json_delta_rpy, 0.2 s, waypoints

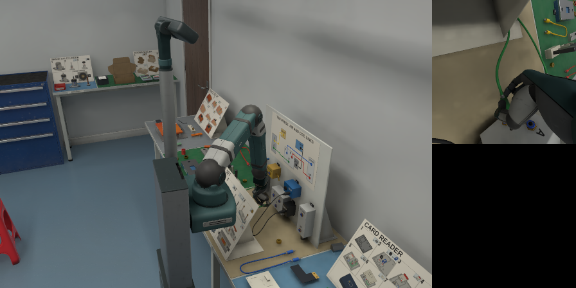R 443 300 907, 47 -36 -80, -25 82 -52, 2, tips 18 35 106, 19 58 107, 6 45 62. Base. Camera -252 -1176 2063, 25 86 -44, 96 -27 0

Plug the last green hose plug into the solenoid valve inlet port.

{"arm": {"position": {"x": -5.6, "y": 6.1, "z": 3.1}, "rotation": {"roll": -0.5, "pitch": 0.6, "yaw": 1.5}, "grip": 0.00, "thumb": {"thumb_x": -1.0, "thumb_y": 9.0, "thumb_z": -4.5}, "index": {"index_x": 2.1, "index_y": -12.0, "index_z": -7.0}, "middle": {"middle_x": 0.0, "middle_y": 1.0, "middle_z": -1.0}}, "base": {"forward": -0.1, "left": 0.0, "turn_left": 0.0}}
